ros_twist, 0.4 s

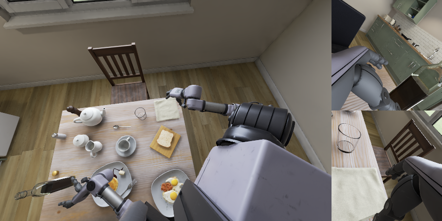R 337 -375 147, 0 0 -100, 100 0 0, 96, tips 15 -12 123, 26 105 124, 5 106 125, -16 106 122, -40 102 103. L 537 415 133, 88 39 -26, 40 -92 0, 96, tips 15 12 123, 26 -105 124, 5 -106 125, -16 -106 122, -40 -102 103. Base. Camera 191 -47 867, 20 -30 -93, -83 -55 0

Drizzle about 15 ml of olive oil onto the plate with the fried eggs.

right_twist: {linear: {x: 0.000, y: 0.000, z: -0.035}, angular: {x: 0.00, y: 0.00, z: 0.00}}
right_gripper: {position: 0.096}
right_thumb: {thumb_x: 0.000, thumb_y: 0.000, thumb_z: 0.000}
right_index: {index_x: 0.000, index_y: 0.000, index_z: 0.000}
right_middle: {middle_x: 0.000, middle_y: 0.000, middle_z: 0.000}
right_ring: {ring_x: 0.000, ring_y: 0.000, ring_z: 0.000}
right_little: {little_x: 0.000, little_y: 0.000, little_z: 0.000}
left_twist: {linear: {x: 0.000, y: 0.000, z: -0.033}, angular: {x: 0.00, y: 0.00, z: 0.00}}
left_gripper: {position: 0.096}
left_thumb: {thumb_x: 0.000, thumb_y: 0.000, thumb_z: 0.000}
left_index: {index_x: 0.000, index_y: 0.000, index_z: 0.000}
left_middle: {middle_x: 0.000, middle_y: 0.000, middle_z: 0.000}
left_ring: {ring_x: 0.000, ring_y: 0.000, ring_z: 0.000}
left_little: {little_x: 0.000, little_y: 0.000, little_z: 0.000}
cmd_vel: {linear: {x: 0.000, y: 0.000}, angular: {z: 0.000}}
